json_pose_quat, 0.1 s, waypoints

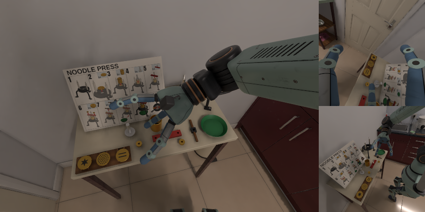R 236 267 324, -29 81 -51, 95 32 -2, 142, tips 0 -81 147, 70 40 147, -70 40 147. Base. Camera 48 210 653, 62 0 -78, 0 -100 0
{"arm": {"position": [0.236, 0.267, 0.324], "rotation": [0.409, -0.511, -0.703, -0.279], "gripper": 0.142, "thumb": [0.000, -0.081, 0.147], "index": [0.070, 0.040, 0.147], "middle": [-0.070, 0.040, 0.147]}, "base": [0.000, 0.000, 0.000]}

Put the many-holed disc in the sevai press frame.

{"arm": {"position": [0.236, 0.275, 0.297], "rotation": [0.388, -0.495, -0.744, -0.227], "gripper": 0.123, "thumb": [0.000, -0.069, 0.147], "index": [0.060, 0.034, 0.147], "middle": [-0.060, 0.034, 0.147]}}
